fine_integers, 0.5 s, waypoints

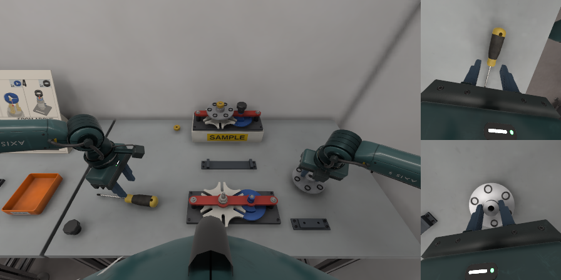R 459 -324 43, 27 -12 -96, -40 -92 1, 34. L 396 240 83, -1 -10 -100, -99 15 -1, 43. Base. Head 0 46. Camera 110 0 564, 70 0 -72, 0 -100 0
45879,-32426,4314,29791,-6229,4446,3373,39649,23987,8341,20031,-23286,1056,4286,0,0,0,12,7989

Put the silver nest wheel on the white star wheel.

42423,-21102,9642,31043,-343,4664,0,52468,20220,8968,25574,-16576,3839,5000,-8,-3,-1,28,7974
